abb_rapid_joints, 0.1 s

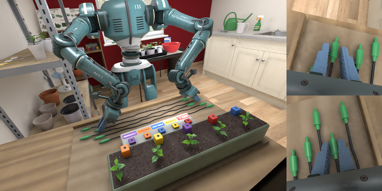R joints 76 19 -119 72 64 -88 -31, 498 -245 28, 6 -63 -77, -99 -11 1, 15. L joints 75 26 -116 81 66 -94 -18, 444 272 29, -8 64 -77, 99 11 -1, 20. Torso joints 506. Base. Camera 984 -129 440, -84 17 -51, 24 97 -9
T_ROB_R: MoveAbsJ [76.3,18.5,-118.5,72.1,63.6,-88.4,-30.8], vmax, fine, tool0;
T_ROB_R: g_MoveTo 15.4;
T_ROB_L: MoveAbsJ [74.7,26.0,-115.7,81.1,65.7,-94.1,-18.4], vmax, fine, tool0;
T_ROB_L: g_MoveTo 20.2;
Set_torso [506.4];
Set_base [0.0,0.0,0.0];

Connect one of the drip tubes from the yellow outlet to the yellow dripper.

T_ROB_R: MoveAbsJ [76.3,18.6,-118.5,72.3,63.6,-88.5,-30.6], vmax, fine, tool0;
T_ROB_R: g_MoveTo 1.2;
T_ROB_L: g_MoveTo 1.0;
Set_base [-0.2,-0.1,0.0];
